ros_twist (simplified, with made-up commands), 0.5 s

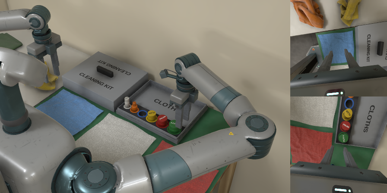R 596 -174 112, 1 0 -100, 100 0 1, 41. L 440 352 188, 0 -1 -100, 100 0 0, 49. Base. Camera -268 -618 1048, 62 44 -65, 58 -81 0

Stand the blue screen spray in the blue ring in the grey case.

right_twist: {linear: {x: -0.018, y: -0.204, z: -0.001}, angular: {x: 0.00, y: 0.01, z: 0.00}}
right_gripper: {position: 0.044}
left_twist: {linear: {x: 0.000, y: -0.001, z: 0.000}, angular: {x: 0.00, y: 0.00, z: 0.00}}
left_gripper: {position: 0.049}
cmd_vel: {linear: {x: 0.000, y: 0.000}, angular: {z: 0.000}}
